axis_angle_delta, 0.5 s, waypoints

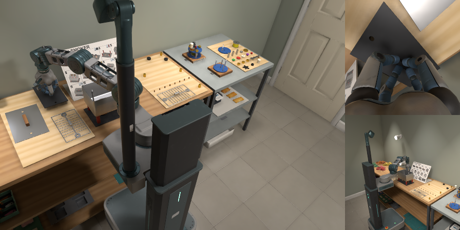R 731 263 57, 12 1 -99, 99 2 12, 30, tips 0 -23 157, 12 0 157, 0 26 157, -13 0 157. Base. Camera -631 461 1063, 55 -48 -68, -59 -80 9

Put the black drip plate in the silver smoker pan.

position: -14.4 4.6 11.7; rotation: 0.01 0.08 -1.00 27.0; gripper: 1.5; thumb: 0.0 1.7 -0.8; index: -2.4 0.0 -1.6; middle: 0.0 -2.7 -1.4; ring: 2.6 0.0 -1.7
base: 0.0 0.0 0.0
